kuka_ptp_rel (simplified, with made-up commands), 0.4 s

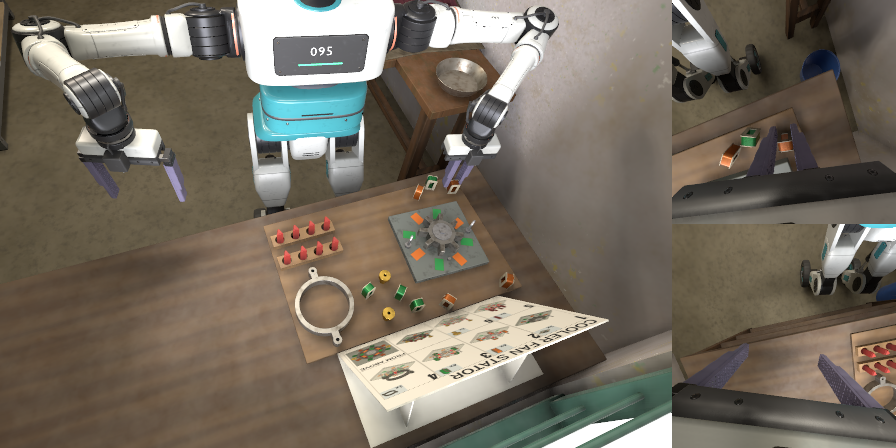R joints 116 81 -96 115 -78 105 -134, 359 -390 194, 0 0 -100, 17 98 0, 128. L joints 91 90 -101 134 -97 83 -139, 295 360 38, -1 0 -100, 5 100 0, 25. Torso joints 307. Base. Camera 898 -137 900, -50 15 -85, 17 98 8

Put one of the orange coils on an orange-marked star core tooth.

R: PTP_REL {A1 -0.03, A2 -0.04, A3 -0.03, A4 -0.07, A5 -0.02, A6 -0.03, A7 -0.03}
L: PTP_REL {A1 3.60, A2 -1.27, A3 5.22, A4 0.45, A5 6.20, A6 6.31, A7 3.04}
L: GRIP(0.1)
